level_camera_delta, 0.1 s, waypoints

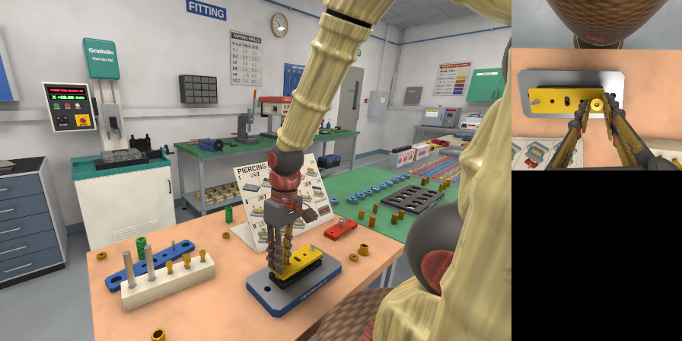R 70 405 509, 0 100 -1, -76 -1 -65, 26. Base. Camera 496, 0 29 96, 100 -1 0

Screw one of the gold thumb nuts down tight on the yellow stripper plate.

R499500500501605499475 B501500500
